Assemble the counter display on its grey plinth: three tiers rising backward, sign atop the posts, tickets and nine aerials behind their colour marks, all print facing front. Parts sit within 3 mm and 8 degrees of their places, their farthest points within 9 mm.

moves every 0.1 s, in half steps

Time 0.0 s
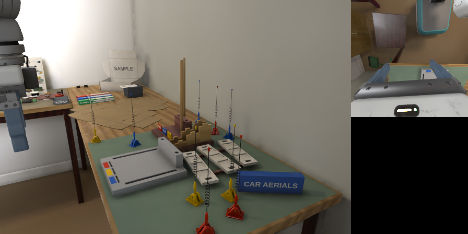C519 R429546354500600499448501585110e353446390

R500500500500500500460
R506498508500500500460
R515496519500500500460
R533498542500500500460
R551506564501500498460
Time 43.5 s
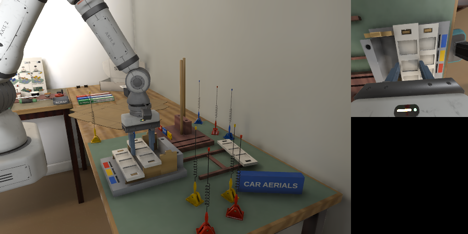C519 R473593430500600499410500457052e420458427

R500510500
R500510500
R500512500
R500500500
hold
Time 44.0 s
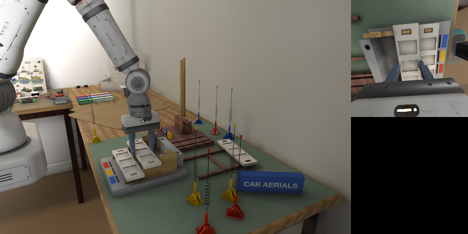C519 R473594430500600499410500457052e421459427

hold
hold
hold
hold
R500500500500500500510
R500500500500500500507
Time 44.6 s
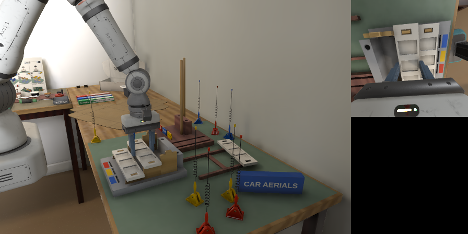C519 R473594430501600499410500457057e420459427

hold
hold
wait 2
R500484500
R504470501
R517464505
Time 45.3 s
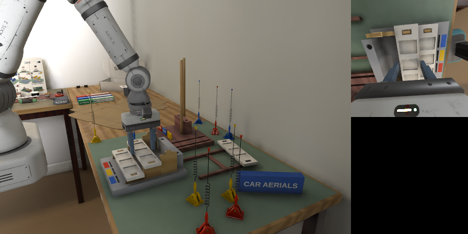C519 R474591430501600499410500457059e419458427

R537470510
R568482517500502500500
R593490525500504500500
R608500530500506500500
R614506530500508500500
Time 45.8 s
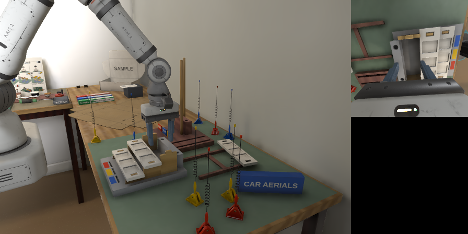C519 R491587434500600499409500459059e425462429

R616510531500508500500
R616512531501506498500
R616516533501506498500
R616518531501506498500
R616518531501508498500
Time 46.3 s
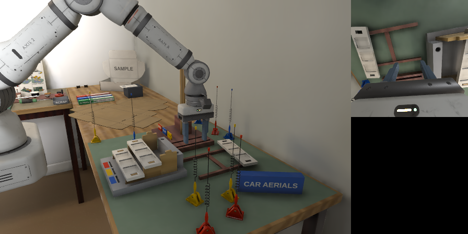C519 R520590442500600499406500465059e443480433

R614520530501508498500
R614522530501506498500
R612526529503506499500
R598528527
R579530521501504498500
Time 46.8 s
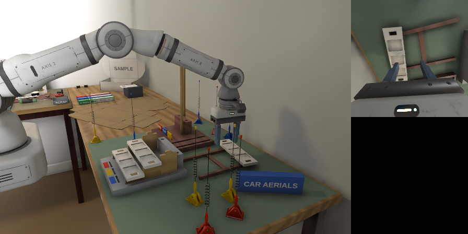C519 R547596449500600500405500470059e459510437

R552526514
R531524508
R514512502
hold
hold
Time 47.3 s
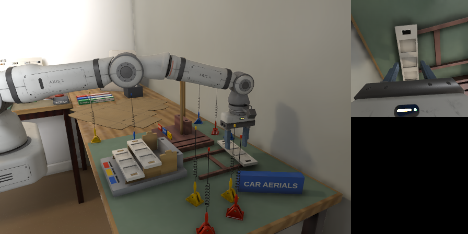C519 R555601451501600499404500471059e463528438

hold
hold
R500506500500500500503
R500512500
R500518500
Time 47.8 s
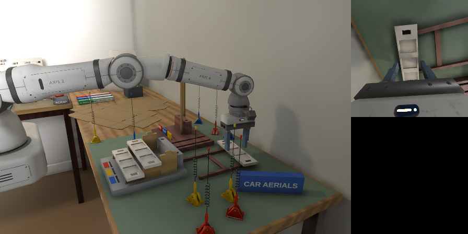C519 R555602451501600499404501471062e463529438

R500520500
R500518500
R500514500
hold
hold
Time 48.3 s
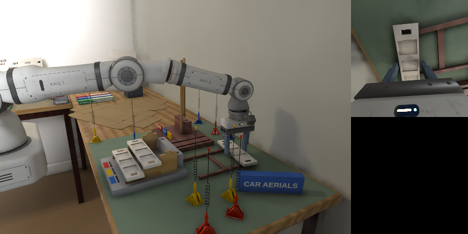C519 R555606451501600499404501471062e464531438

R500500500
hold
hold
R498500499500500500482
hold
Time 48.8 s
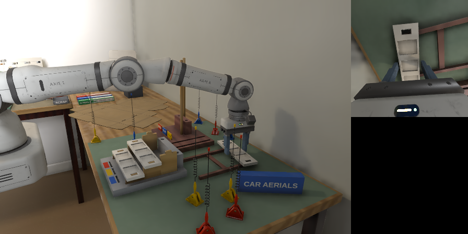C519 R555606451501600499404501471062e464531438

hold
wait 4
R500498500500500500490
hold
hold
R500500500
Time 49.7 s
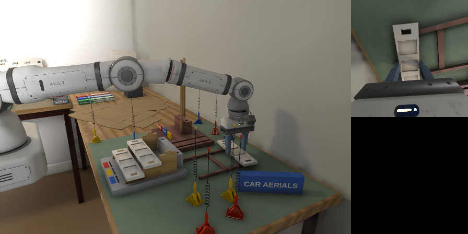C519 R555606451501600499404501471051e464531438

hold
hold
hold
R496488499
R489476496
R469462492
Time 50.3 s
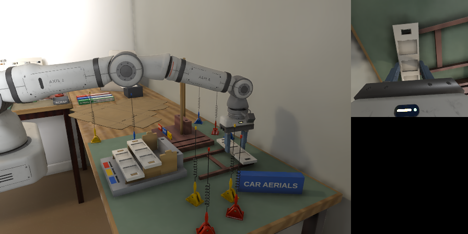C519 R553603451501600499404501471051e463527438

R447456487500498500500
R422454481500494500500
R404454478500492500500
R395458475499492502500
R390460476499494502500
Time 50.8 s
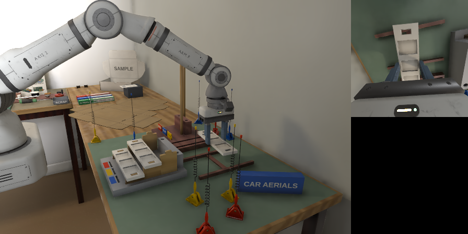C519 R533592446502600499406501466051e452493436

R390466476499494502500
R390466476499492502500
R390468476499492502500
R391470474499492502500
R391472474499492502500
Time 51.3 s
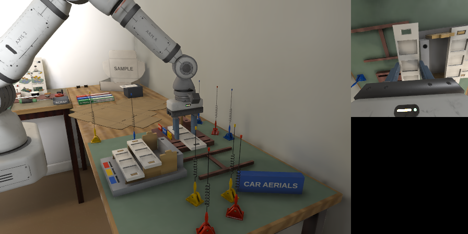C519 R506585440502600499408501460051e434470432

R395476475501492503500
R406484479
R422494481499496502500
R447504487
R470512495
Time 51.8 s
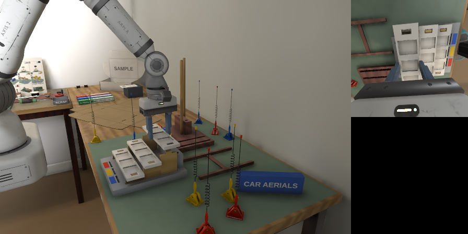C519 R486582436501600500410501457051e420459429

R488510498
hold
hold
R500500500
R500504500
R500506500
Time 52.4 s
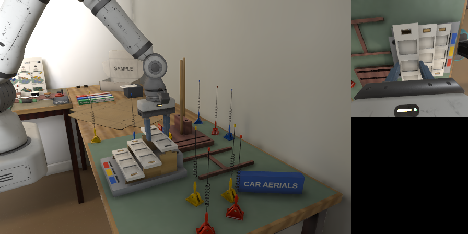C519 R485584436501600500410500457051e420459429

R500508500
R500508500
R500510500
R500510500
R498510499
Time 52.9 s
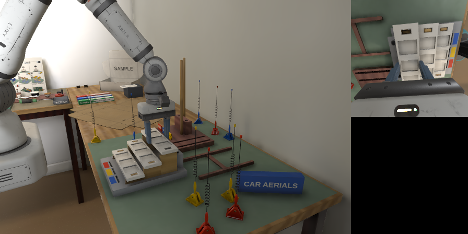C519 R486586436501600500410500457051e422460429

R498510499
R500510500
R500510500
R500512500
R500514500
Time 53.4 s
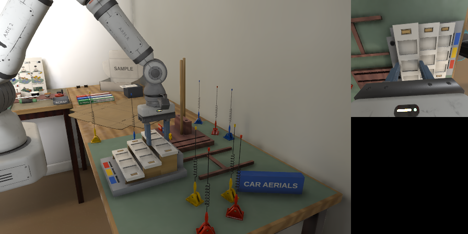C519 R485588436501600500410501457051e423461429

R500500500
hold
hold
hold
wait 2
R500500500500500500510
